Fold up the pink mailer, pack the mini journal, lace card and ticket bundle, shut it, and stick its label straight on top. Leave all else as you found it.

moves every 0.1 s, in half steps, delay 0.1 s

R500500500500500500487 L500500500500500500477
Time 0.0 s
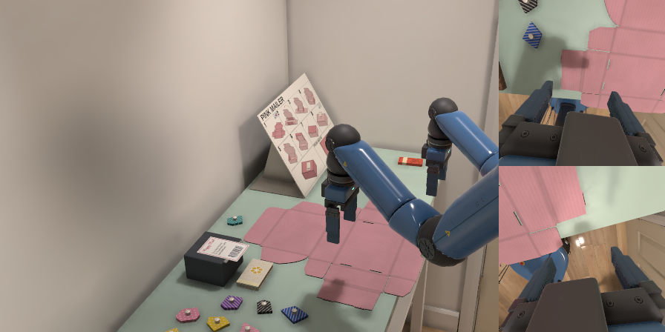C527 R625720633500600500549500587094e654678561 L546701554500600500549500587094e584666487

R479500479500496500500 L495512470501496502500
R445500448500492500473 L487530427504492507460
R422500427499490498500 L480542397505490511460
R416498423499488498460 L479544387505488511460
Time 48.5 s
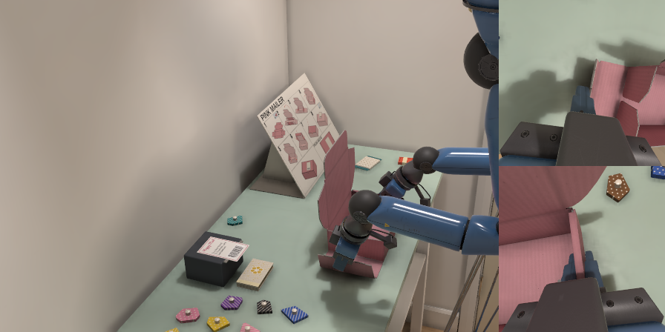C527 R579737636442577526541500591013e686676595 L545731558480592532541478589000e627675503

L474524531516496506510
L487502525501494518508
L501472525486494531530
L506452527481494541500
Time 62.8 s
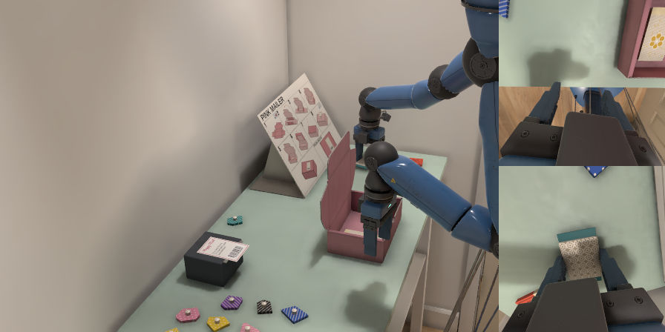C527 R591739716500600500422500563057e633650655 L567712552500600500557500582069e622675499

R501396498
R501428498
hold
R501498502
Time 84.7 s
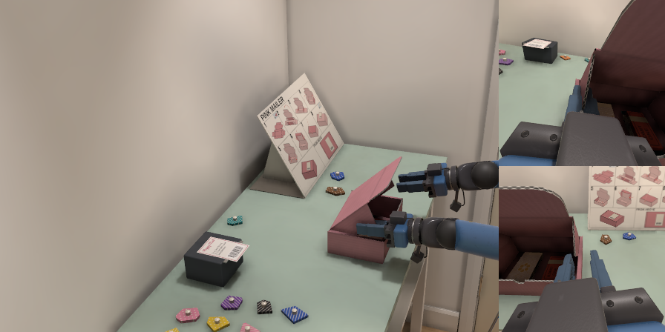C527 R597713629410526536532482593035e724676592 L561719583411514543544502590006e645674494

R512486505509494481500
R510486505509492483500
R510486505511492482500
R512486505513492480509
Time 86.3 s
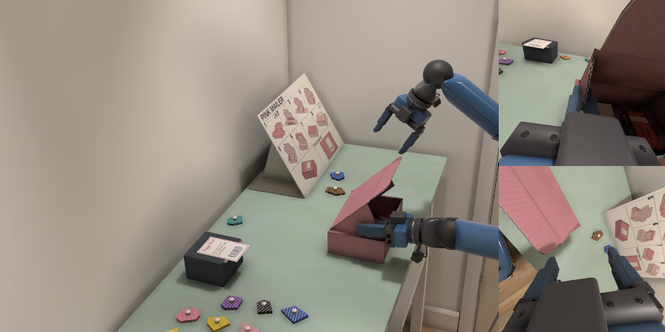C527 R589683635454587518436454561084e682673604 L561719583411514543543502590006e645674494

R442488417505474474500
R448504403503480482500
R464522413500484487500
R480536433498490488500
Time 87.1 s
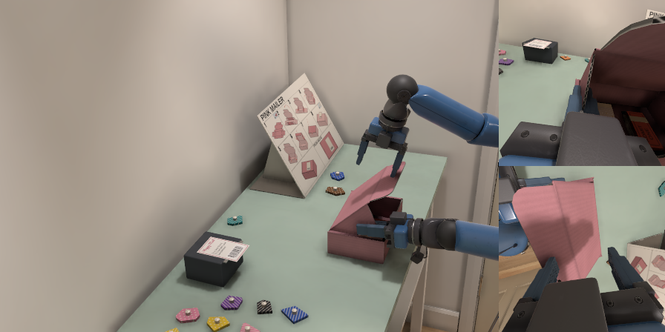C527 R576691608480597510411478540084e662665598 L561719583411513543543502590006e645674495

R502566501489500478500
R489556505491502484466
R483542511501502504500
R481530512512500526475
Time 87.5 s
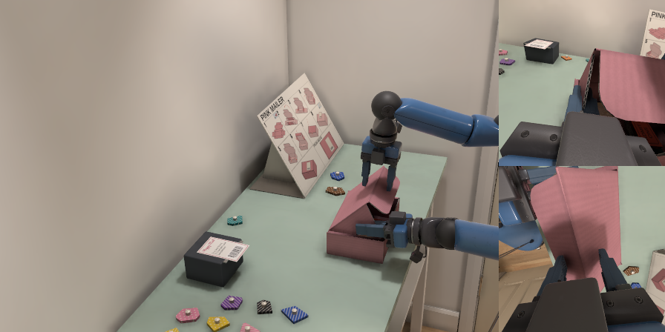C527 R577703608494600503409494541055e658662599 L560719583410514542542502591006e645674495

R484518511519500542500
R490510509521502548500
R493506506514502531500
hold
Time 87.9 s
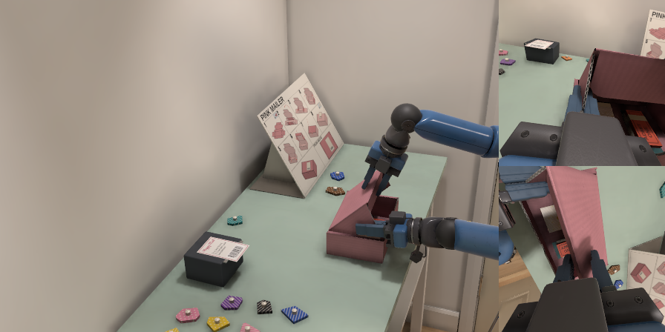C527 R573707609466593516415463538031e670669597 L560719583410514541542502591006e644674495

hold
hold
hold
hold
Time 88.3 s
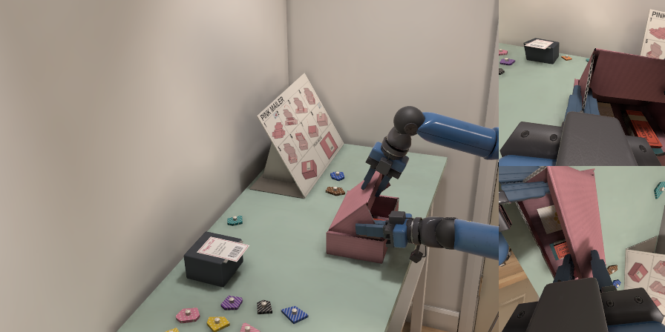C527 R573707609465592516416462538031e672670597 L560719583410514541542502591006e644674495

L506500500500504500512
hold
hold
L504500501
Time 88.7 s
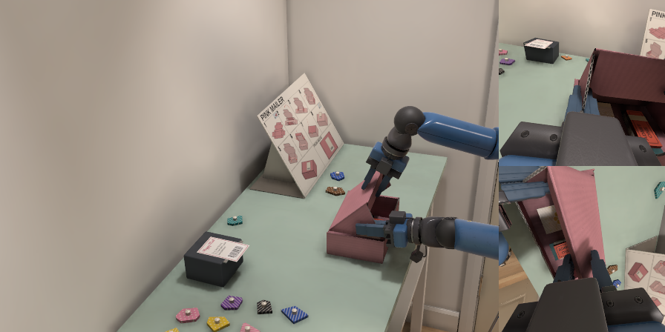C527 R573707609465592516416462538031e672670597 L560719583410514541542502591006e645674495

hold
hold
L520496490
L562490471
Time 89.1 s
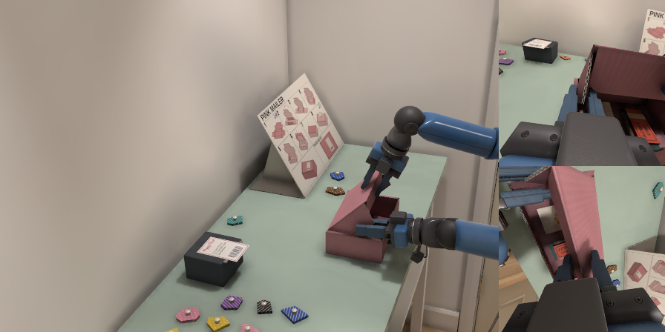C527 R573707610464592516416461538031e672670597 L561719583411514543543502590018e645674494

R501500502501500502500 L581486449
L565486431496502499500
R504506499502502506500 L527492438486504496503
R508514498506502515500 L483500465474506491500
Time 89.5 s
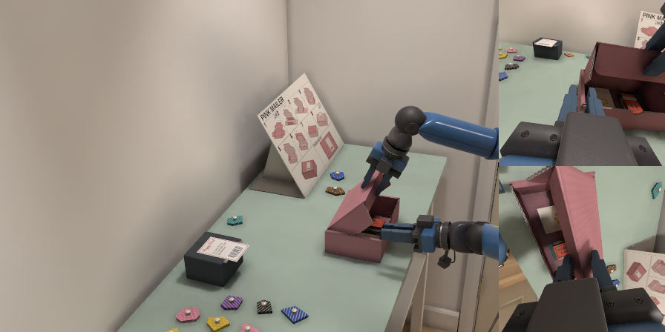C527 R573707610463591517417459538031e672670597 L575716571411517543545504589018e641669479

R513522496509500522500 L457504490466508489500
R513524496509500522500 L451500498467510493506
R512520497508500521500 L454498499472510498500
R508518498507500517500 L456498499475508501500
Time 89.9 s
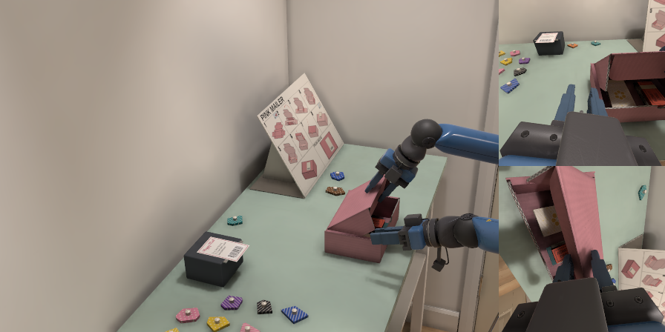C527 R575710609451584522423446535031e682674595 L568716568415531543550520584024e657666481

R506516498507500517500 L457498496477508501500
R505516496507500517500 L457500496477508501500
R507518496505500517500 L455498497476508503503
R506520498505500517500 L451498498473510508500
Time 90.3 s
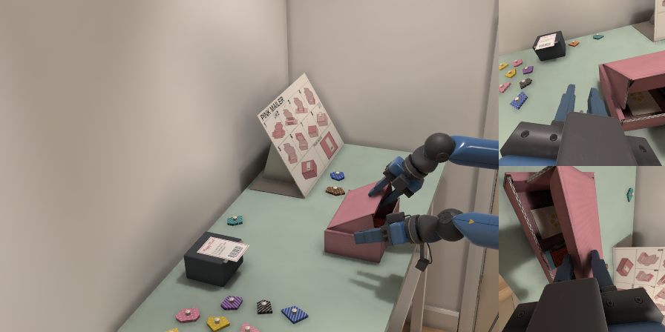C527 R577714608439575527432433531031e691676595 L557716567418538542555536575027e662669491

R506522498508500519500 L447496497474512510500
R506522498508500519500 L444498496474512510500
R505518496502498506505 L439498497472512512503
R503512495494498481500 L430496496467514516500
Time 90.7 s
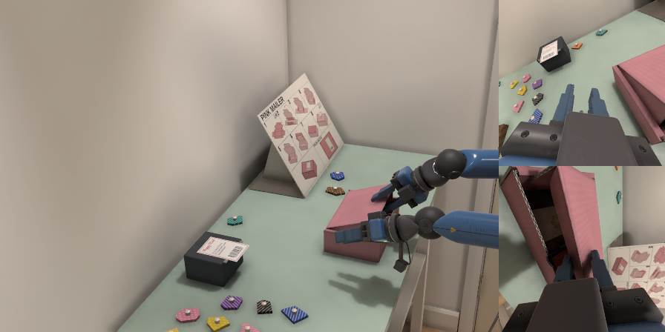C527 R578718608430565530441424527032e698677594 L545715566418540541557554562030e660672501

R501508496487496464518 L421494494463516517503
R501508496482496453500 L408492494460518520500
R503506495478496446532 L396492493455520524504
R505504494477498442500 L389492493451522525500
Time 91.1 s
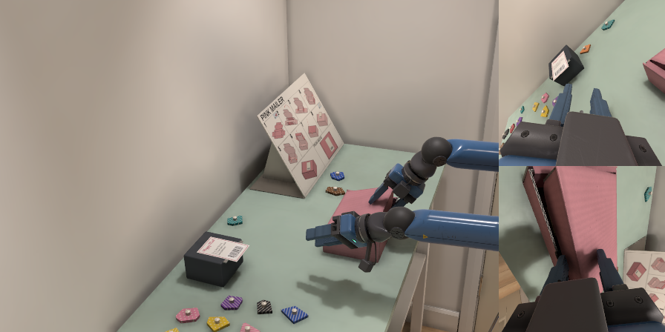C527 R579720607450584521422446533055e690676595 L526713565417539540554576536037e649676511

R509506495476500440527 L389492491451522525503
R509502495477500442500 L389492491451522525500
R510500497477500442500 L391492493451520525500
R510506497482500460500 L424492496466514519500
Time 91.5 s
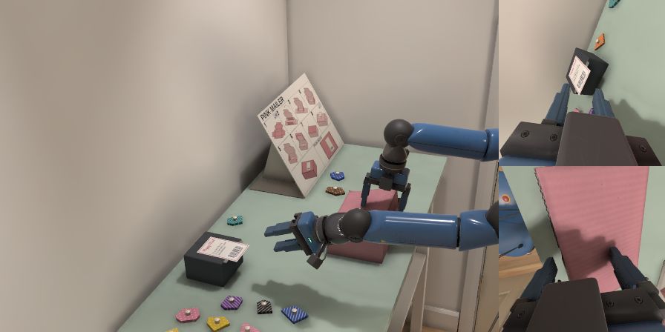C527 R580721606492600504408491538090e668668598 L500712564416538540540592496040e629678519

R508516498493500483500 L470496496486506508500
R506524498499500496500 L499500498496502501500
R506520498
R504484499501500504500
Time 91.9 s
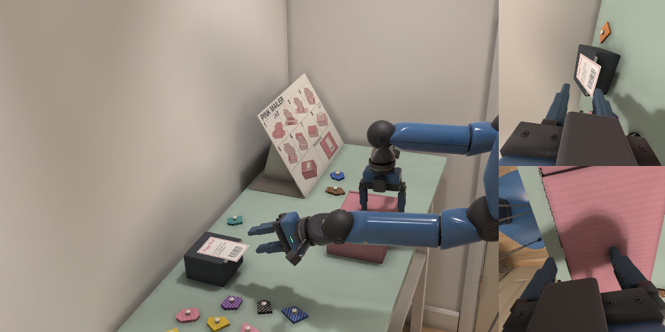C527 R581724606505600498408505538090e658662600 L493711563416538540534593484040e620677521

R500436500504500505482
R490426522505500509500
R481450549506500513460
R476482574506500513460
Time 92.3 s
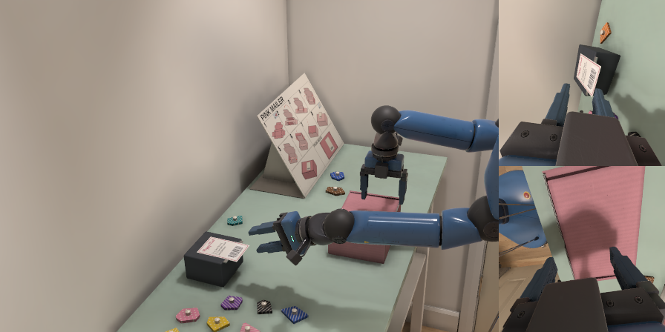C527 R581713607501600500407501538090e660663600 L494711563416538540534593484040e620677521

R472504588506500513460
R472514594506500513460
R470514595506500515460
R470516595506500515460
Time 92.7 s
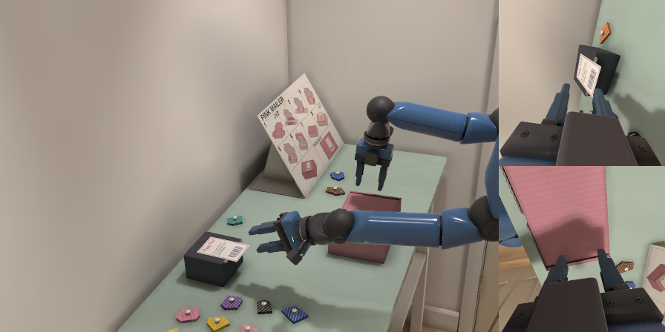C527 R574713628490599504408489537050e658662606 L494711563416538540534593484040e620677521

R469516593506500515460
R480510565505500511462
R493502525
R499500502
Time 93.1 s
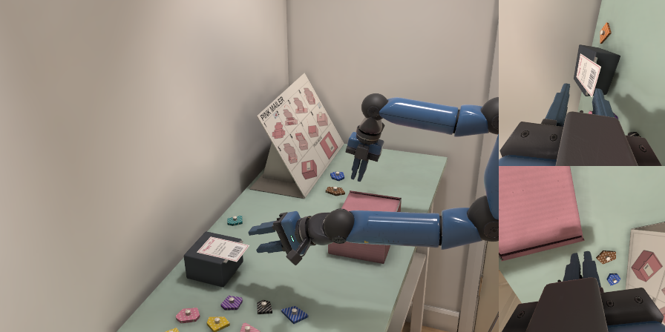C527 R569716645481598508409480537001e655658613 L494711563416538539534593484040e620677521

hold
hold
hold
hold
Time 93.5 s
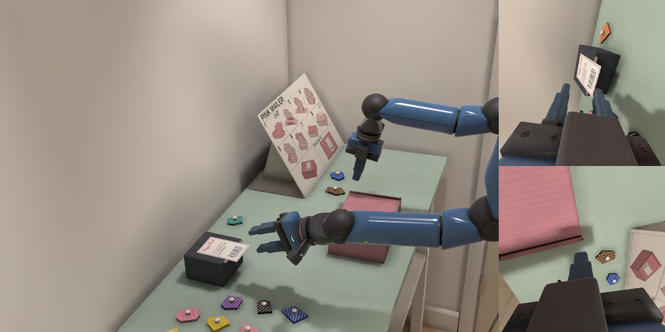C527 R569716644481598508409479537000e656658613 L494711563416538540534593484040e620677521

hold
hold
R500498500 L502498499
hold
hold
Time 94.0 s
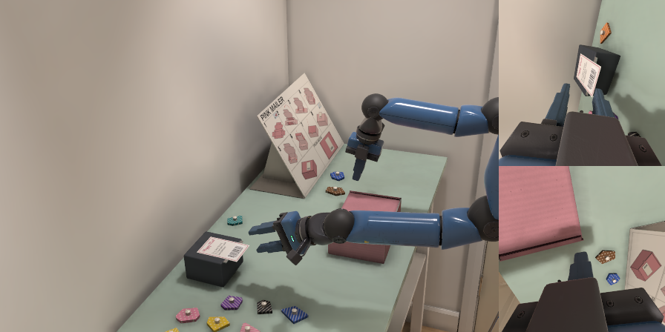C527 R569716645481598508409479537000e656658613 L494711563416538539534593484040e620677521

L488528508
L475554514
L467550514
L465534515
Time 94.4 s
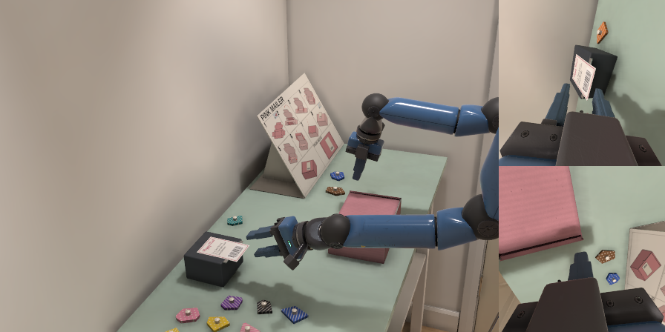C527 R569716645481598508409479537000e655658613 L491717565416537540534593484040e615676522

L467516516
L471504515500500500480
L483498507
hold
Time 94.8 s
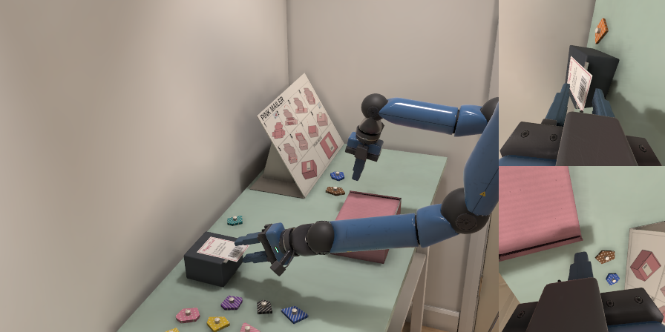C527 R569716645481598508409479537000e655658613 L484722568416537539534593484040e606673525

hold
hold
hold
L500500500500500500480
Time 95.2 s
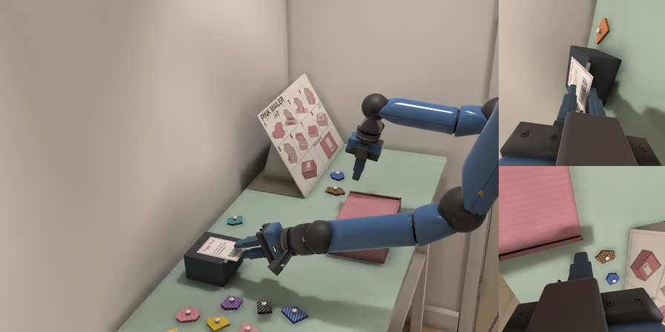C527 R569716645481598508409479537000e655658613 L483721568416537539534593484020e605673525

hold
hold
hold
L502502499
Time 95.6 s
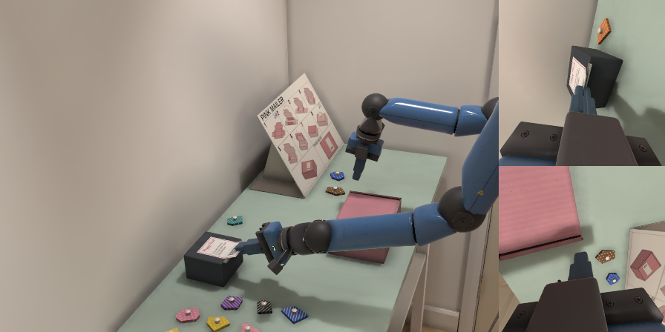C527 R569716645481598508409479537000e655658613 L483721568416537539534593485000e605673525

L504486499
L506466498499500496500
L510442499496502493500
L508422498495500489500
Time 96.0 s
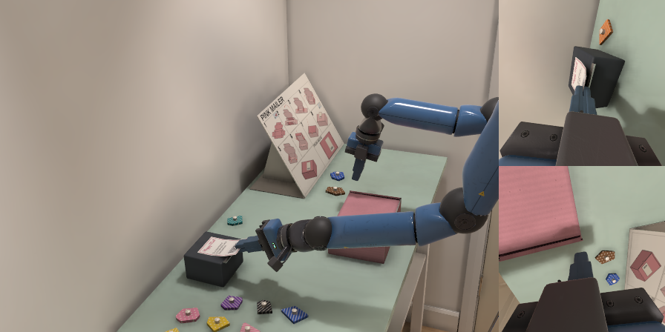C527 R568716645481598508409480537000e655658613 L483718568417538539535592484000e607674525

L507420494493498483500
L503424495493500483500
L499454498495500491500
L500486500
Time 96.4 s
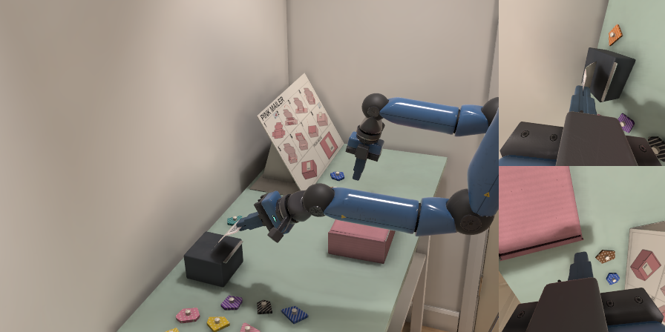C527 R569716645481598508409479537000e656658613 L485703568420548537543588480000e608674525

hold
hold
L544500520
L589500540
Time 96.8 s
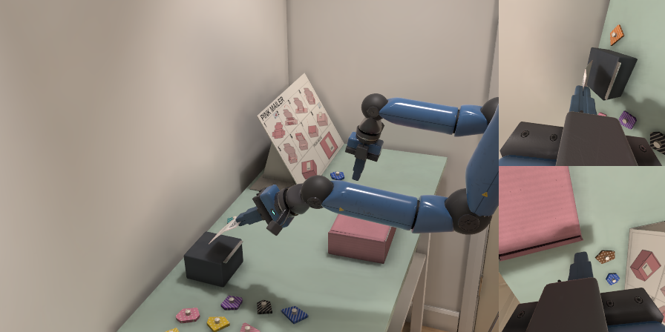C527 R569716645481598508409479537000e655658613 L485699567422550537545587479000e608674525

L604500546500498500500
L604500546
L604502546
L601502545500500500500
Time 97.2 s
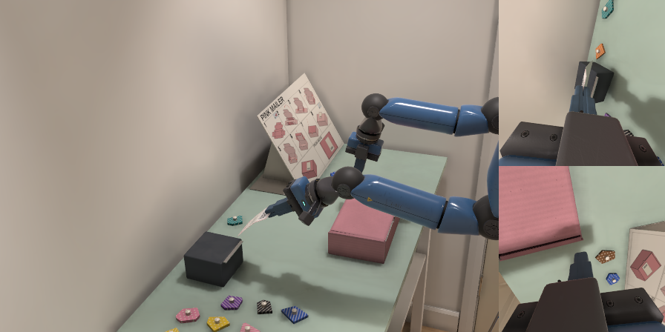C527 R569716645481598508409479537000e655658613 L506699577421550536546586479000e624677522

L599502546500498500500
L602502547
L604502546
L602502547500500500500
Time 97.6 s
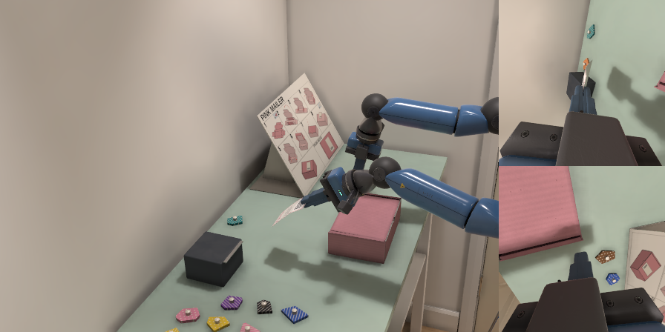C527 R569716645481598508409479537000e655658613 L526700586421550535546586480000e636678515

L602502547500498500500
L602504547
L600504548
L602504547
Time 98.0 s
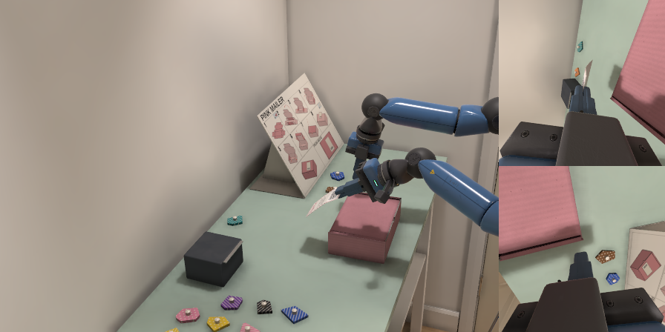C527 R569716645481598508409479537000e655658613 L552700597420550534546587480000e639677509

L602504547500498500500
L595508545501498504500
L565526531506500513500
R498500494 L532544516511500522500
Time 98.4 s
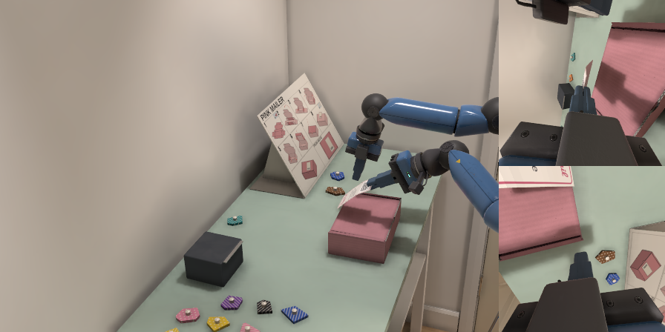C527 R569716645481598508409479537000e655658613 L571700606419549533545587481000e635677509

R486502458 L514546506507500517500
R471502423 L508540500
R466502408500502500500 L507536496
R467504410 L511534495
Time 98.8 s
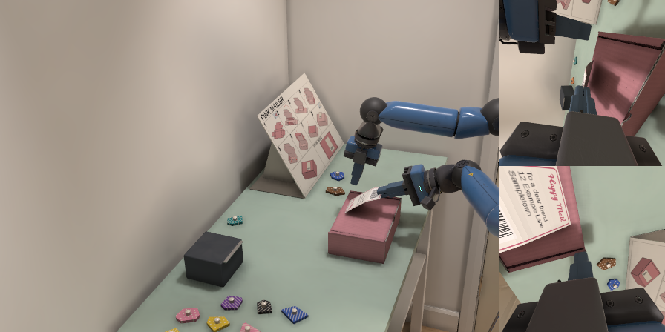C527 R566716636481598508409479537000e654658610 L579710609414537535534593486000e634677509

R473520423 L513532496
R478534442 L513532496
R488538468 L509532495
R495528491 L508528498
